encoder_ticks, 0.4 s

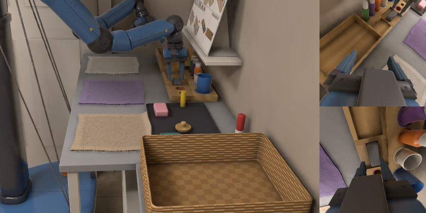R joints -25 33 70 -2 -98 -66, 594 16 58, 9 0 -100, 100 1 9, 42. L joints 33 14 101 45 -109 -73, 521 324 126, 36 -56 -74, -84 -54 0, 94. Torso joints 649. Base. Camera 361 -1495 624, 10 90 -42, 99 -9 4
1764,2419,2844,2027,934,1297,42,2422,2212,3195,2557,812,1218,94,649,0,0,2048

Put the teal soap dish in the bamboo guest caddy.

1820,2247,3139,1999,907,1236,34,2422,2213,3193,2557,813,1217,94,649,0,0,2048
